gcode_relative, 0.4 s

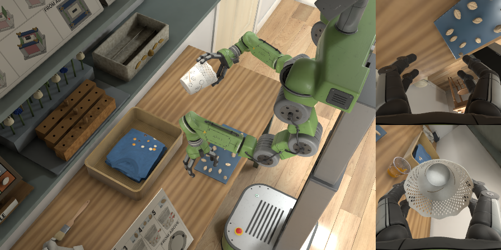R 541 -139 243, 42 87 -27, 51 2 86, 112, tips 19 -65 147, 18 64 147, -18 64 147, -18 -62 147. L 350 250 111, -27 3 -96, -56 -82 13, 92, tips 18 56 147, 18 -51 147, -18 -51 147, -18 51 147. Base. Camera -22 1138 1606, 28 -55 -78, -87 -49 3

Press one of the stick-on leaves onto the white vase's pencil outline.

T1 G91 G1 X-49.3 Y-50.7 Z-36.8 A19.4 B13.6 C-3.4 S97.0
T2 G91 G1 X6.3 Y-103.9 Z-29.4 A2.5 B0.4 C-24.9 S61.0
T2 M100 (thumb) 0.0 -11.5 -1.5
T2 M100 (index) 0.0 16.3 -16.5
T2 M100 (middle) 0.0 16.3 -16.5
T2 M100 (ring) 0.0 -16.3 -16.5
